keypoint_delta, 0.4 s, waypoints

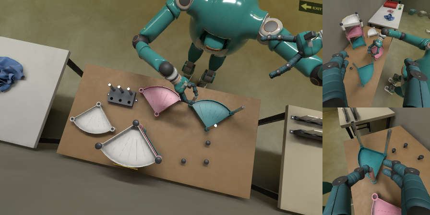R 170 968 270, 65 63 -43, -54 -1 -84, 30, tips 0 -24 145, 12 24 147, -12 22 146. L 399 630 335, -81 58 -8, -10 0 99, 126, tips 0 75 145, 12 -74 147, -12 -74 147. Base. Camera 1208, -1 98 22, 100 1 0

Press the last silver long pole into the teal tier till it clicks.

R496520494496504501501505508t500500500i500499500m500500500 L500500500 B500500500
